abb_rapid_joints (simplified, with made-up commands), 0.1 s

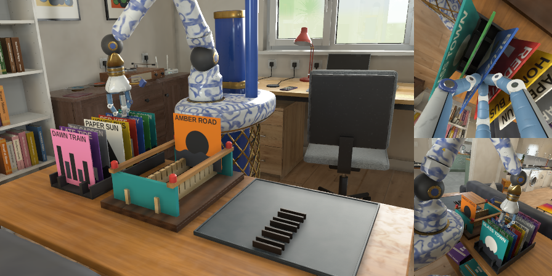R joints -3 22 -33 124 16 41 -40, 380 -161 200, -6 -1 -100, 100 -1 -6, 4, tips 0 -12 147, 9 6 146, -7 5 147. Torso joints 541. Base. Camera 1295 792 502, -80 -52 -30, -53 85 -4
MoveAbsJ [-3.3,22.4,-33.2,123.5,15.5,41.3,-39.6], v10, fine, tool0;
g_MoveTo 4.4;
Set_thumb [0.0,-12.0,146.9];
Set_index [8.8,5.6,146.2];
Set_middle [-6.8,4.5,147.5];
Set_torso [540.8];
Set_base [0.0,0.0,0.0];

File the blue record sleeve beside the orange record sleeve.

MoveAbsJ [-3.7,21.8,-33.5,123.4,15.1,41.8,-39.1], v30, fine, tool0;
g_MoveTo 0.0;
Set_thumb [0.0,-1.0,142.4];
Set_index [-2.9,-2.0,140.2];
Set_middle [2.7,-1.4,140.4];
